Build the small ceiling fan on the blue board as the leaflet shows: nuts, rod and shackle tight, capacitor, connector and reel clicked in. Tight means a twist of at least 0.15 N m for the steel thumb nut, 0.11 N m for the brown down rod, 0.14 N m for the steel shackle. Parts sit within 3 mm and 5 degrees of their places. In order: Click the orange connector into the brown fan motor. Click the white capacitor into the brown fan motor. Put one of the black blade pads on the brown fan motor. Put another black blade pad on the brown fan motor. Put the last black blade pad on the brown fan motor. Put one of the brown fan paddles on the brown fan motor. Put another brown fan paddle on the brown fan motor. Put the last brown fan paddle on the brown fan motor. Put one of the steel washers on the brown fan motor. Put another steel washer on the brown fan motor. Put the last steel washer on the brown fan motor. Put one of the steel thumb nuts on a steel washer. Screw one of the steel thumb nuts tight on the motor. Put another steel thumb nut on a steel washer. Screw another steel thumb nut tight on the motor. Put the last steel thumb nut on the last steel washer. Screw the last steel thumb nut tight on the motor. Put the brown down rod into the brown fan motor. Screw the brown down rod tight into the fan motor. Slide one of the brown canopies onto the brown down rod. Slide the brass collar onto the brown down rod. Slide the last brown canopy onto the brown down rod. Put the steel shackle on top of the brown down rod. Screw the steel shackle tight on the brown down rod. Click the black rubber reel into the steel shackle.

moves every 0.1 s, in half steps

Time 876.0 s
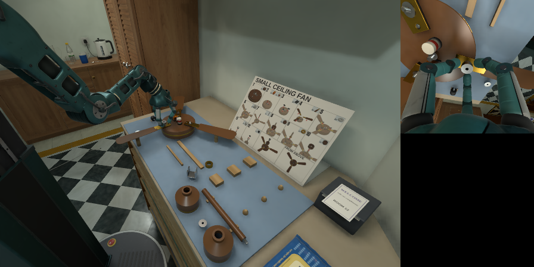C536 R456620442500600500411500454032t500475652i521512652m479512652e419565371

R500500500502400500500
R502500500502436500500
hold
hold
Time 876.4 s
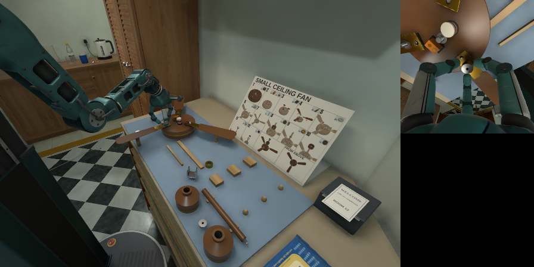C536 R456620442500600501442501418032t500475652i521512652m479512652e420567366

R500502500500500500500
hold
hold
hold
hold
